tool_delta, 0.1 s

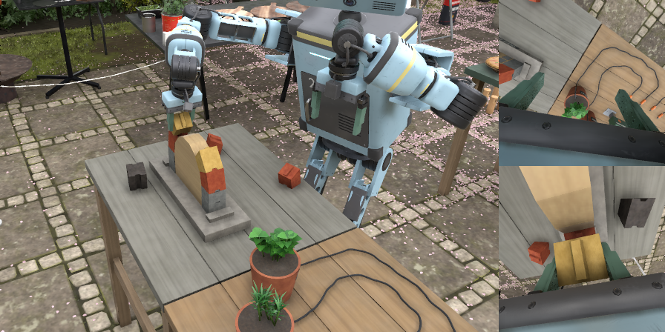R -191 726 1332, -12 98 19, -86 -1 -51, 55. L 230 552 1054, 0 100 0, 75 0 -66, 110. Base. Camera 1771, 2 55 84, 100 -3 0

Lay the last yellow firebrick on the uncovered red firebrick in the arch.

R507500509500500500490 L500500500
